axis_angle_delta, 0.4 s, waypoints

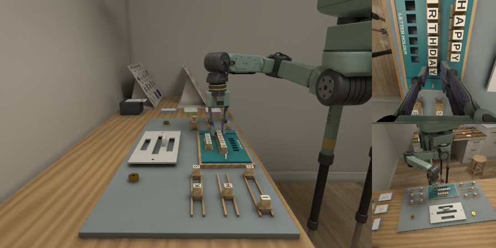R 537 -207 59, -4 1 -100, 98 -22 -4, 28. Base. Camera 811 582 340, -18 -94 -30, -98 19 -2

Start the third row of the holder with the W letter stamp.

position: -0.9 -1.8 2.2
base: 0.0 0.0 0.0
